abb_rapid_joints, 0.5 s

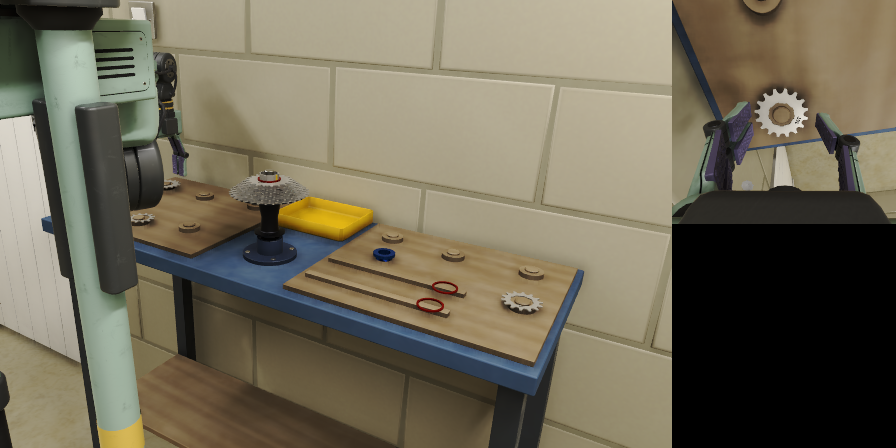R joints -68 95 88 53 -93 -94 115, 727 452 50, 0 0 -100, -99 17 0, 75. Torso joints 618. Base. Camera -208 -580 424, 81 47 -35, 51 -86 3
MoveAbsJ [-68.4,94.7,88.1,52.6,-92.5,-94.3,115.3], vmax, fine, tool0;
g_MoveTo 74.7;
Set_torso [618.1];
Set_base [0.0,0.0,0.0];

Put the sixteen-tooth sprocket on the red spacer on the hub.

MoveAbsJ [-67.5,93.7,88.4,51.2,-91.9,-93.7,115.4], vmax, fine, tool0;
